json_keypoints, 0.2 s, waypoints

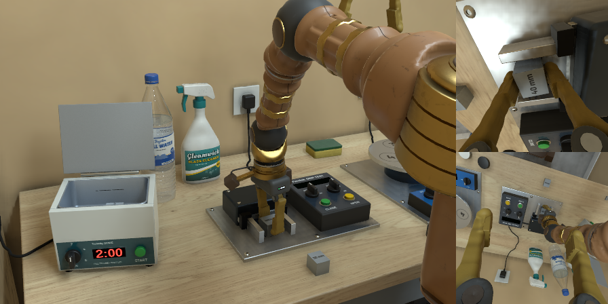R 429 45 1360, 0 0 -100, 0 100 0, 100. L 551 147 939, 0 -7 -100, 100 8 0, 34. Camera -228 579 1483, 85 -36 -39, -39 -92 0
{"right": {"points": [429.3, 45.4, 1479.7, 429.2, -15.1, 1360.0, 429.1, 104.9, 1359.5]}, "left": {"points": [550.7, 155.1, 1058.7, 577.8, 148.8, 938.9, 524.1, 144.5, 939.1]}}

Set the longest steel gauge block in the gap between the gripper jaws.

{"right": {"points": [428.9, 45.7, 1480.6, 428.9, -14.6, 1360.7, 428.8, 105.4, 1360.4]}, "left": {"points": [549.8, 156.0, 1053.2, 584.5, 150.0, 933.6, 516.7, 144.3, 933.6]}}
